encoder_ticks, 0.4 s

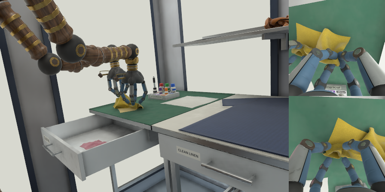R joints -40 35 24 60 -7 -91 -26, 706 110 852, 0 11 -99, 70 70 8, 51, tips 0 -35 179, 35 0 179, 0 35 179, -35 0 179. L joints -9 26 20 78 -2 -103 -61, 717 265 874, 0 -12 -99, -62 78 -9, 5, tips 0 14 174, 12 2 173, -1 -10 173, -9 1 172. Torso joints 520. Base. Camera 1 -883 1083, 61 77 -17, 77 -63 -11
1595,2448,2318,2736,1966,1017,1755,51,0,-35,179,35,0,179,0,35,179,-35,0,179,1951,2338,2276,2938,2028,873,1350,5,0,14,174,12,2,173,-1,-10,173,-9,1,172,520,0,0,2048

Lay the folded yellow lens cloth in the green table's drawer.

1598,2443,2316,2759,1963,996,1751,62,0,-40,179,41,0,179,0,41,179,-41,0,179,1951,2338,2276,2938,2028,873,1350,0,0,2,166,-8,0,159,0,9,160,9,0,160,520,0,0,2048
